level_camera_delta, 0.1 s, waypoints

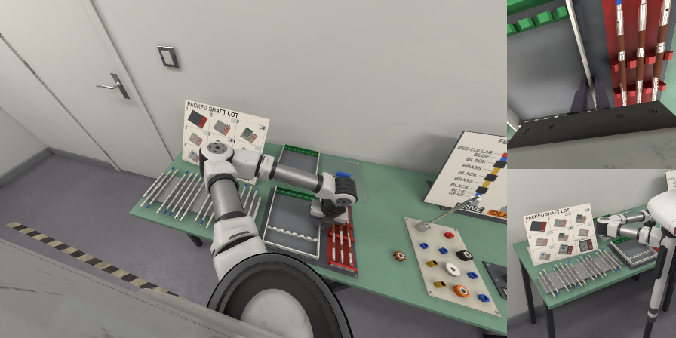R 249 618 267, 0 100 1, 96 1 -28, 14. Base. Head 16 49. Camera 1444, 0 75 66, 100 0 0

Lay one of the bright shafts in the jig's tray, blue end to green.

R499483501499500501500 B500500500 E497500
